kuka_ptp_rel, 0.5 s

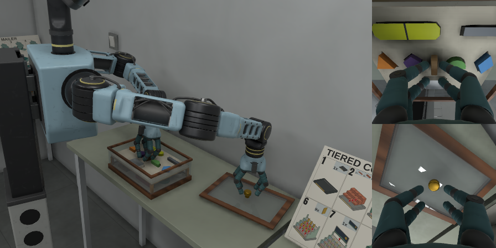R joints 86 43 -109 67 -84 68 -123, 561 -319 59, 0 0 -100, 82 -57 -1, 37, tips 18 -27 131, 19 26 131, -19 27 131, -19 -27 131. L joints 79 19 -100 110 -95 79 15, 313 -9 87, -17 -3 -99, 24 -97 -1, 17, tips 19 17 131, 19 -17 131, -19 -16 131, -19 16 131. Torso joints 748. Base. Camera -111 -1037 704, 46 80 -40, 88 -48 4

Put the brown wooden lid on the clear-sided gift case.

L: PTP_REL {A1 1.90, A2 0.93, A3 2.05, A4 1.61, A5 2.41, A6 1.96, A7 0.28}
L: GRIP(17.7)
